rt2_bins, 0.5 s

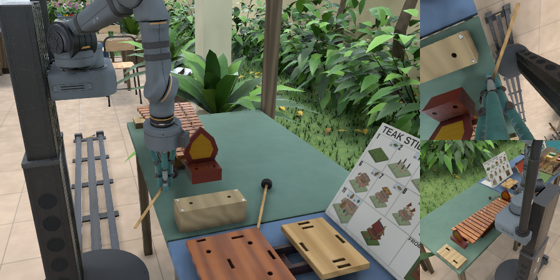R 247 -349 88, 2 13 -99, -92 -38 -7, 13. Base. Camera 84 -1299 614, 28 88 -38, 95 -30 0

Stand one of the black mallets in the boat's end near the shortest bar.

0 127 122 148 147 130 130 242 128 128 128
